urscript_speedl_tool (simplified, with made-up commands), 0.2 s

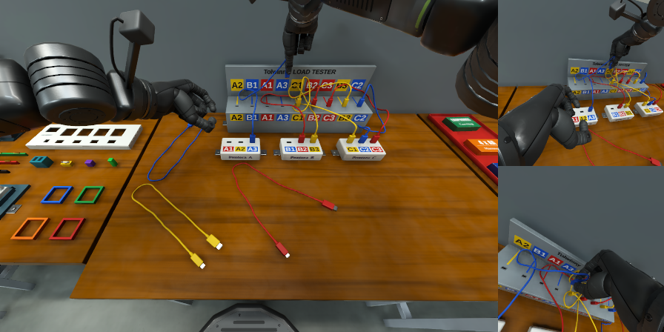R 111 214 539, 5 100 2, 13 -2 99, 0, tips 14 38 125, 17 56 127, 6 45 63, -10 42 56, -22 42 51. L -69 235 330, 70 71 8, 10 0 -99, 15, tips 17 -25 106, 17 -68 107, 7 -43 74, -10 -40 66, -21 -39 60. Base. Head 0 36. Camera 422, 0 77 64, 100 0 0

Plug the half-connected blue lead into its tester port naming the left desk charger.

right: speedl(in_tool([0.008, -0.004, 0.178, -0.03, -0.02, -0.01]), a=5)
right: rq_move(255)
right: set_thumb([0.000, 0.000, 0.000])
right: set_index([0.000, 0.000, 0.000])
right: set_middle([0.000, 0.000, 0.000])
right: set_ring([0.000, 0.000, 0.000])
right: set_little([0.000, 0.000, 0.000])
left: speedl(in_tool([-0.013, -0.001, -0.019, -0.09, -0.01, 0.10]), a=5)
left: rq_move(213)
left: set_thumb([0.000, 0.000, 0.000])
left: set_index([0.000, 0.000, 0.000])
left: set_middle([0.000, 0.000, 0.000])
left: set_ring([0.000, 0.000, 0.000])
left: set_little([0.000, 0.000, 0.000])
set_base([0.000, 0.000, 0.00])
set_head([0.00, 0.00])
